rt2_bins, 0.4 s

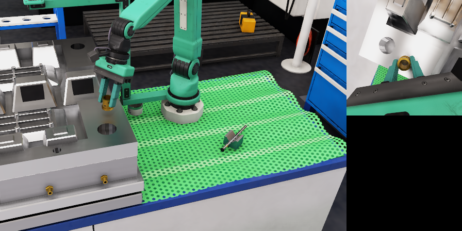R 265 -357 283, 21 -29 -93, -80 -60 0, 31. Camera 1269 -542 950, -76 30 -58, 33 94 6

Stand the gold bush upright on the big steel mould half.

0 128 128 116 128 128 128 255
